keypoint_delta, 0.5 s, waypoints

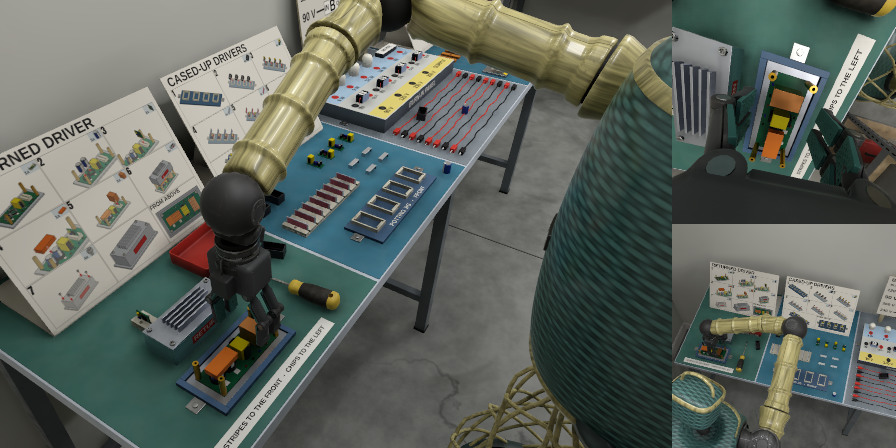R -128 653 567, 0 100 0, 86 0 -52, 76. Base. Camera 726, 2 62 78, 100 -3 0

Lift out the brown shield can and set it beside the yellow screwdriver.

R499517499520501488482501511 B500500500
